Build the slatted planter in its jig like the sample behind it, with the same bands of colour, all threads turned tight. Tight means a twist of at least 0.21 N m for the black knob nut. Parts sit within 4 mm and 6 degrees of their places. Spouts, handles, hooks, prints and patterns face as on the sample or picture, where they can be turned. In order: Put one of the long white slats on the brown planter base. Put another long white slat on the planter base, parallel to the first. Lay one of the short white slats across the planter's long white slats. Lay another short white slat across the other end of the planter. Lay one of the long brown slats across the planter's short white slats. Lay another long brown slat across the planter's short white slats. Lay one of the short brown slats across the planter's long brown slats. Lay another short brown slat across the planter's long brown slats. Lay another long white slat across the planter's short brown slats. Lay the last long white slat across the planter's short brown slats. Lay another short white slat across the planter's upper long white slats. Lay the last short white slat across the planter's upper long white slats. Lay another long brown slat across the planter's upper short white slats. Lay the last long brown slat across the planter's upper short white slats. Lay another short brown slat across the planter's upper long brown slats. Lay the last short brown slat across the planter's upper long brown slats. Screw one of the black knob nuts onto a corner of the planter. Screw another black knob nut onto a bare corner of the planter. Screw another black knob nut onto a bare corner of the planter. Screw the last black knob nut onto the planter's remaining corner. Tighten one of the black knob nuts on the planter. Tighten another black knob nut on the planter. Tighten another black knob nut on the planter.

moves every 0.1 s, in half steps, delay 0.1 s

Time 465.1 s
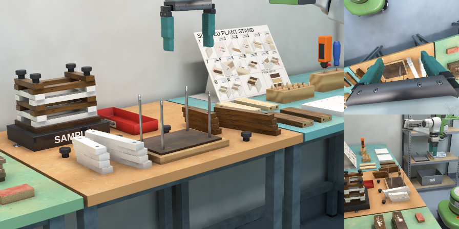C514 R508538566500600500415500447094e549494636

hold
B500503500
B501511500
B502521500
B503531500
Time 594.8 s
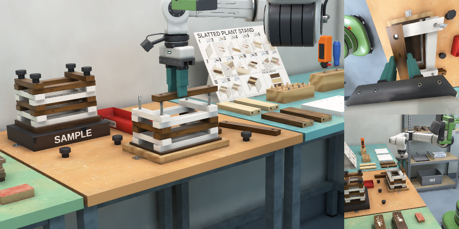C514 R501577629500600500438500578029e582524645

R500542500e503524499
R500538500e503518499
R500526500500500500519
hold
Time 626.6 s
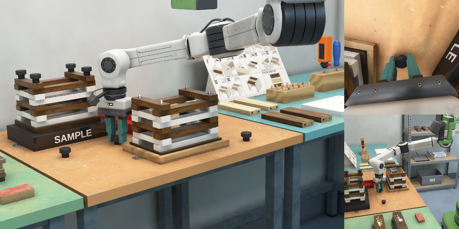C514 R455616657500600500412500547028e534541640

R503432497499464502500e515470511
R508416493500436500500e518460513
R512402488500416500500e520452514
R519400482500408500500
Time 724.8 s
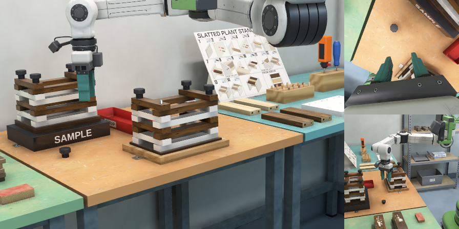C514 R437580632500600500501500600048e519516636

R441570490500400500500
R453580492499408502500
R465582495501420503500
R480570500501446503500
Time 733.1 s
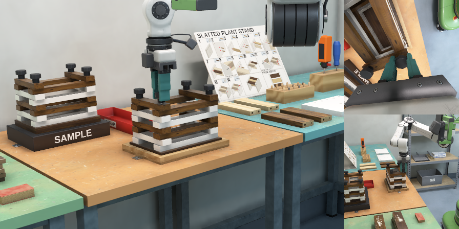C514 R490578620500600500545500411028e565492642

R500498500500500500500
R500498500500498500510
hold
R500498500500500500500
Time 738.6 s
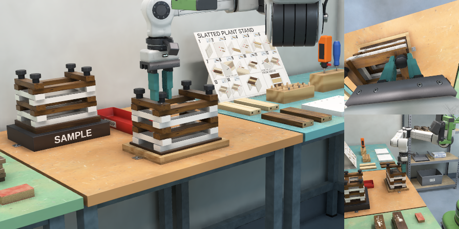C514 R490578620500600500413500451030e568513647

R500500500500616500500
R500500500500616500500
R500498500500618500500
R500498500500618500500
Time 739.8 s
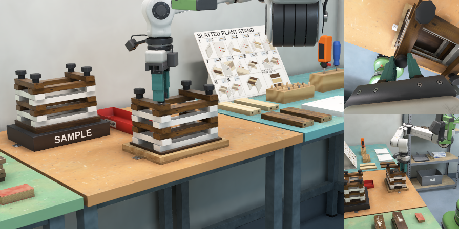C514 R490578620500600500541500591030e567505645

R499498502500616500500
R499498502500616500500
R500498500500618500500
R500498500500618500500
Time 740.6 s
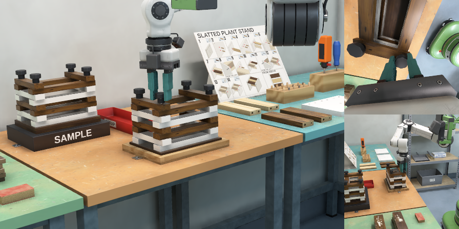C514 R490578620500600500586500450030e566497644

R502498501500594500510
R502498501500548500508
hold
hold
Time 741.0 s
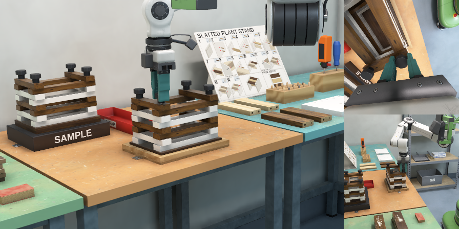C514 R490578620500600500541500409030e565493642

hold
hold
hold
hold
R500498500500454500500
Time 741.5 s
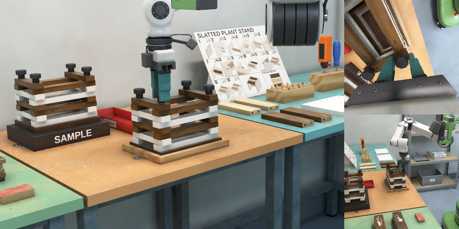C514 R490578620500600500540500408038e565493642

R500498500500408500500
R500500500502386501500
R500500500502384501500
R500500500500382500500
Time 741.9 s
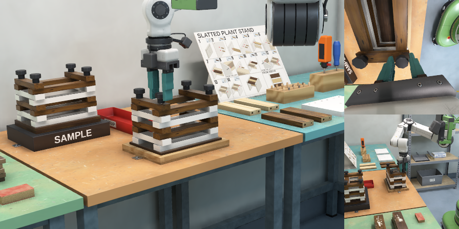C514 R490577620500600500580500440038e566496643

R500500500500382500500
R501500498500384500500
R501498498500384500500e502528505
R500498500500384500500
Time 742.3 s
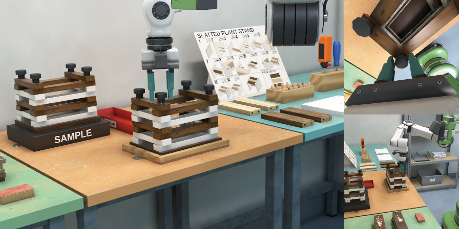C514 R490578620500600500598500520038e567500644

R500500500500382500500
R500500500500382500500
R500500500500384500500
R500498500500384500500
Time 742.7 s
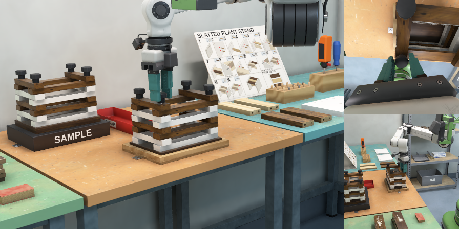C514 R490578620500600500551500586038e567505645

R500500500500384500500
R500500500500384500500
R500500500500382500500
R500498500500382500500
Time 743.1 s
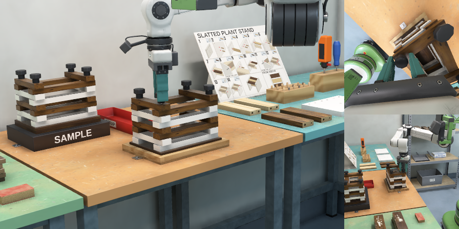C514 R490578620500600500471500596038e567508646

R500498500500384500500
R500500500500384500500
R501500498500384500500
R501500498500382500500
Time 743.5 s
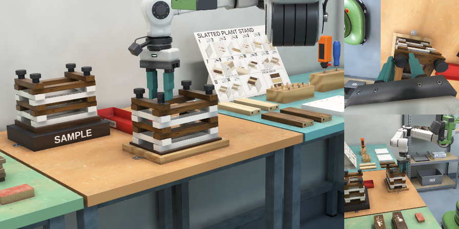C514 R490577620500600500409500542038e567510646

R500500500500382500500
R500500500500384500500
R500498500500384500500
R500498500500384500500
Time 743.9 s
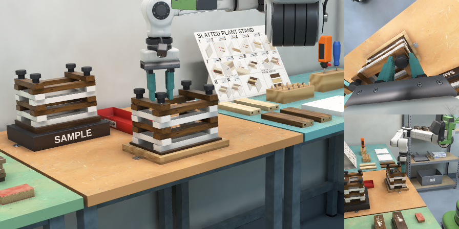C514 R490578620500600500408500461038e568513646

R500500500500384500500
R500500500500382500500
R500500500500390500500
R500498500500430500500
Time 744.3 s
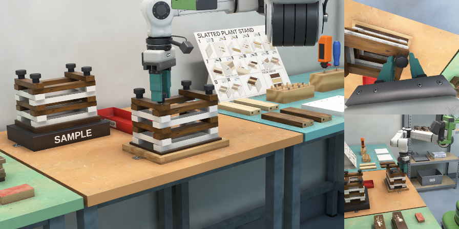C514 R490578620500600500467500406038e568514647

R500498500500472500500
hold
R501500498500500500462
hold
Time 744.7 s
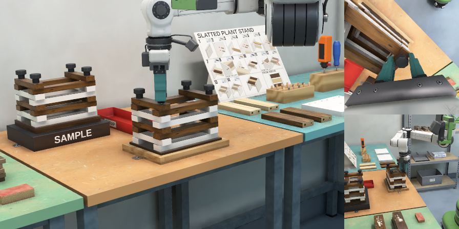C514 R490577620500600500498500400038e568515647

hold
hold
hold
hold
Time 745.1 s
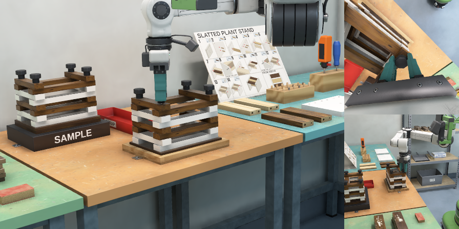C514 R490578620500600500498500400030e568515647

R500500500500508500500
R500500500500546500500
R500500500500590500500
R500498500500612500500e498498499
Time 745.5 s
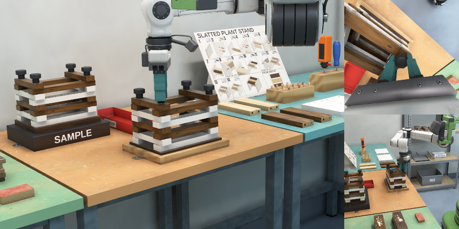C514 R490578620500600500485500401029e568515647

R500498500500616500500
R500498500500616500500
R500498500500618500500
R500498500500618500500
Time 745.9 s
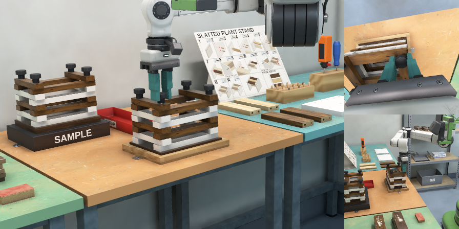C514 R490578620500600500418500443029e568514647

R500498500500616500500
R500498500500616500500
R500498500500618500500
R500498500500618500500
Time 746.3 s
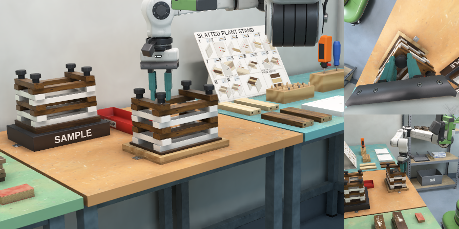C514 R490578620500600500402500522029e568511646

R500498500500616500500
R500498500500616500500
R500498500500618500500
R500498500500618500500
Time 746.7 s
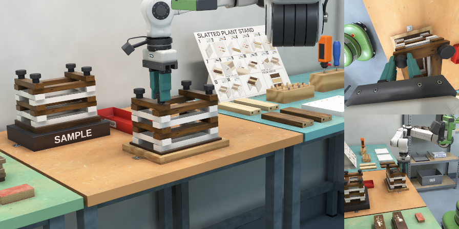C514 R490578620500600500451500587029e567508646

R500498500500618500500
R500498500500616500500e503490499
R500498500500616500500
R500498500500616500500
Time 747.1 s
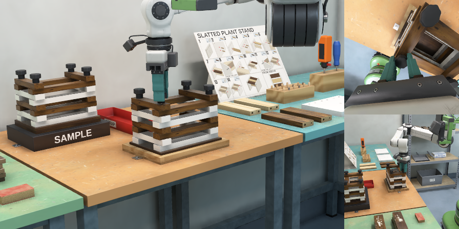C514 R490578620500600500532500595029e567505645

R500498500500618500500
R500498500500618500500
R500498500500618500500
R500498500500616500500
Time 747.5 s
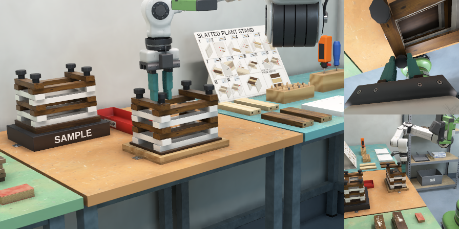C514 R490578620500600500592500540029e566502645

R500498500500616500500
R500498500500618500500e497482497
R500498500500618500500
R500498500500616500500
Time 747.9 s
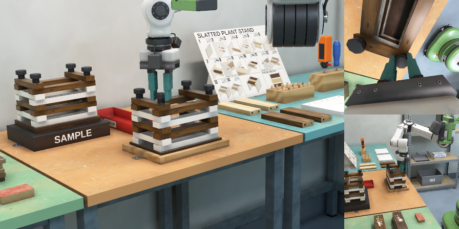C514 R490578620500600500591500458029e566498644

R500496500500608500510
R500496500500570500509
R500496500500530500500
hold
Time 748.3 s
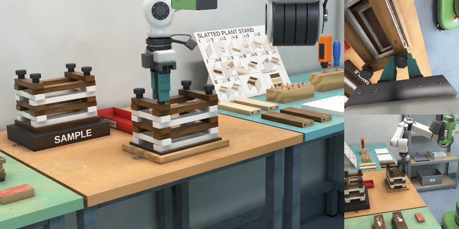C514 R490578620500600500542500409029e565494643

hold
hold
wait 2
R500500500500456500500
R500500500500412500500
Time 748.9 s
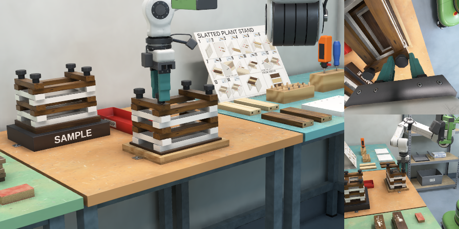C514 R490577620500600500540500408038e565493643

R500500500500392500500
R501500498500392500500
R500500500502392501500
R500500500502390501500
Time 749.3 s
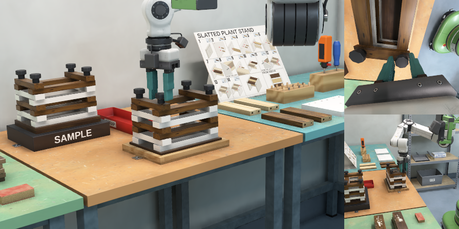C514 R490577620500600500589500454038e566497644

R501498498500390500500
R500498500500390500500
R500500500500392500500
R500500500500392500500e505522504
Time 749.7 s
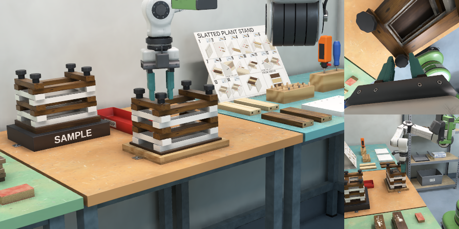C514 R490577620500600500595500530038e567501645

R500498500500390500500
R500500500500390500500
R500500500500392500500
R500500500500392500500
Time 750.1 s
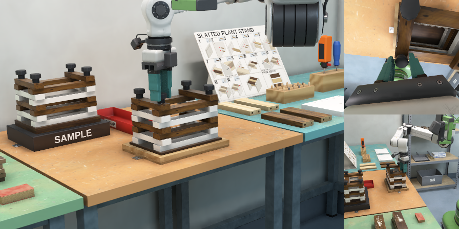C514 R490577620500600500546500589038e567505645

R500498500500390500500
R501500498500390500500
R501500498500392500500
R500500500500392500500
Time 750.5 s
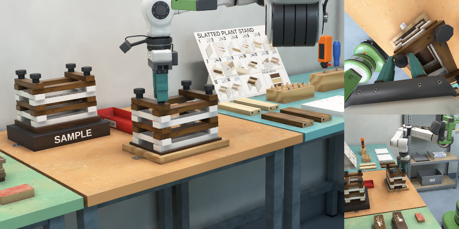C514 R490577620500600500471500596038e567508646

R500498500500390500500
R500498500500390500500
R500500500500392500500
R500500500500392500500
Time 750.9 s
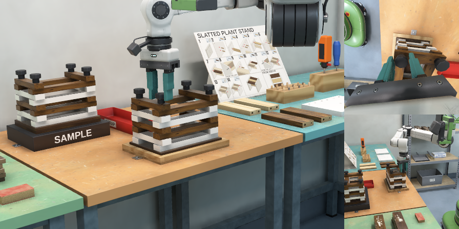C514 R490577620500600500412500547038e567510646

R500500500500390500500
R500498500500390500500
R500500500500392500500
R500500500500392500500
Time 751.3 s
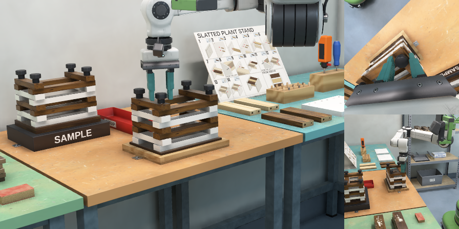C514 R490577620500600500404500472038e568512646

R502500501500390500500
R503498499500390500500
R501500498500392500500
R500500500500398500500
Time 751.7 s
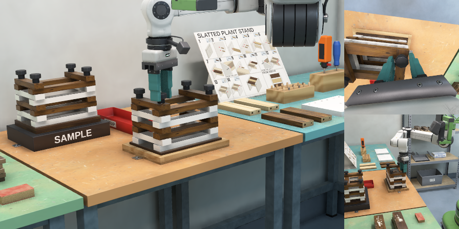C514 R490577620500600500452500412038e568514647

R500500500500434500500
R500498500500474500500
hold
R500498500500500500462
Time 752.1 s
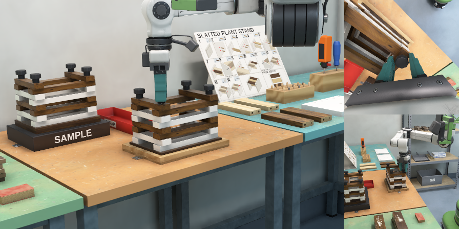C514 R490578620500600500498500400038e568515647

hold
hold
hold
hold
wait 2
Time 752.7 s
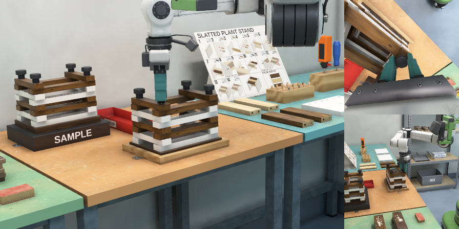C514 R490577620500600500499500400030e568515647

hold
R500500500500508500500
R500500500500546500500
R500500500500588500500
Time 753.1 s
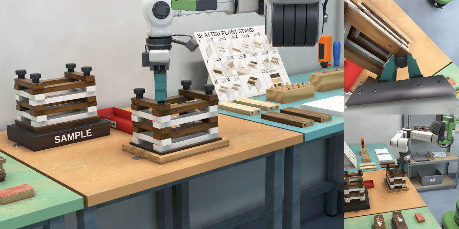C514 R490577620500600500497500400029e568515647

R500500500500612500500e498498499
R500500500500616500500
R500500500500618500500
R500500500500618500500
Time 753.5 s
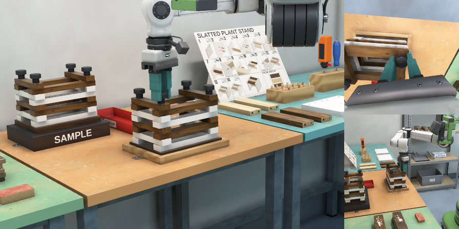C514 R490577620500600500432500426029e568514647

R500500500500618500500
R500500500500616500500
R500500500500616500500
R500500500500616500500
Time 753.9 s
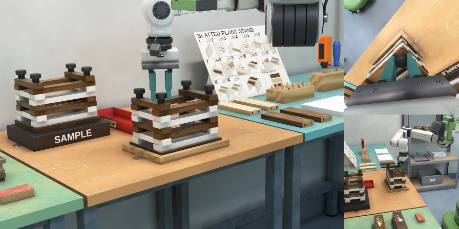C514 R490578620500600500400500501029e568512646

R500500500500618500500
R500498500500618500500
R502498501500618500500
R502498501500616500500e498496499
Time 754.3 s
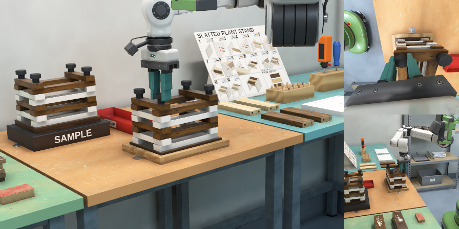C514 R490578620500600500434500575029e567509646

R502498501500616500500
R500498500500616500500
R500498500500618500500
R500498500500618500500
